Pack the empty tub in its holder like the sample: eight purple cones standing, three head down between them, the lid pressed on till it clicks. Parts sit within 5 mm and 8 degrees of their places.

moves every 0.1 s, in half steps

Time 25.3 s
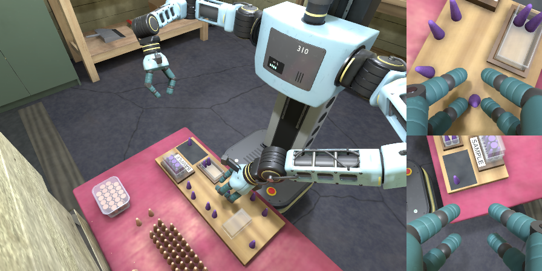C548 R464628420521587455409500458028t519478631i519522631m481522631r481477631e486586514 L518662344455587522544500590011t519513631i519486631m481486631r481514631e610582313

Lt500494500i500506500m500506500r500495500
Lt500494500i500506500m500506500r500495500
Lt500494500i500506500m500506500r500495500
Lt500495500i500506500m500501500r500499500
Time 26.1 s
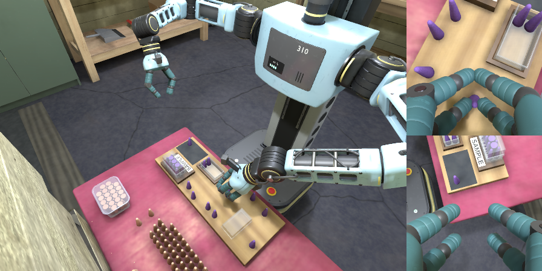C548 R464628420521587455409500458028t519478631i519522631m481522631r481477631e486586514 L518662344455587522544500590000t519506631i519494631m481491631r481511631e610582313

L502486499
L503468501
L497442510
L488422521
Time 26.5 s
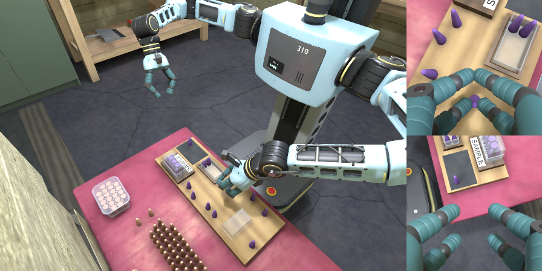C548 R464628420521587455409500458028t519478631i519522631m481522631r481477631e486586514 L518657344455587522544500590000t519506631i519493631m481491631r481511631e611580313

L472432548e469462509
L454462575
L443492596
L439502602500500500500
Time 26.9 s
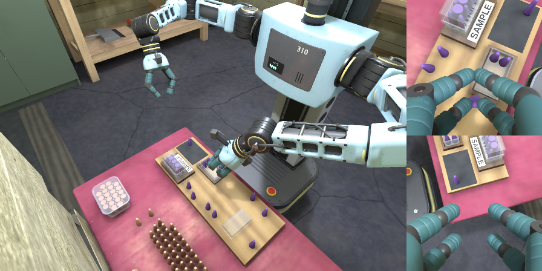C548 R464628420521587455409500458028t519478631i519522631m481522631r481477631e486586513 L509649358456587522544500590000t519506631i519493631m481491631r481511631e602575316

L448504588
L463502568
L479502541
hold
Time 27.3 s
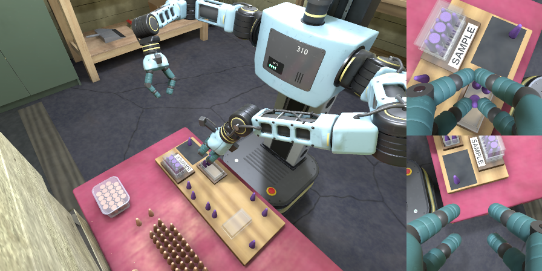C548 R464628420521587455409500458028t519478631i519522631m481522631r481477631e486586513 L503650369456587522544500590000t519506631i519493631m481491631r481511631e589574320

hold
hold
L500508500
L499520498e489504504
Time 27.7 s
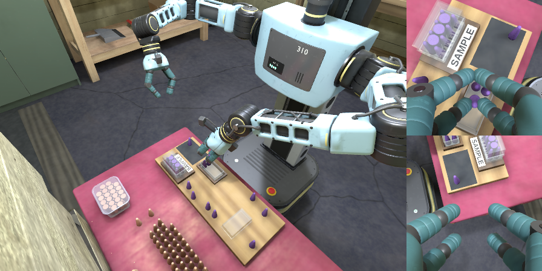C548 R464628420521587455409500458028t519478631i519522631m481522631r481477631e486586514 L502651370455587522544500590000t519506631i519493631m481491631r481511631e588575320

L499540498
L499552496
L499550496
L499538496
